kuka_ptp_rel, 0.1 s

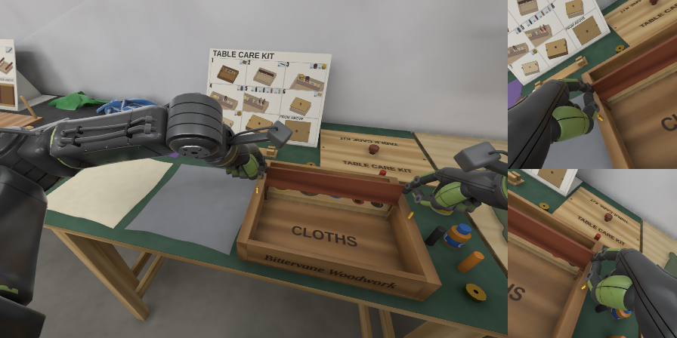R joints 94 70 -73 128 -104 80 -115, 428 -228 97, 0 17 -98, 100 -2 0, 0, tips 32 78 94, 29 110 122, 5 40 64, -10 38 59, -22 38 54. L joints 94 44 -74 126 68 -90 84, 432 98 95, -1 -17 -99, -100 -1 1, 0, tips 33 -78 95, 30 -109 122, 6 -40 64, -10 -38 59, -22 -38 54. Torso joints 233. Base. Camera 105 19 414, 76 18 -63, 22 -97 0

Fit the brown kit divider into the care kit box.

L: SET_index({index_x -1.7, index_y -0.5, index_z -0.5})
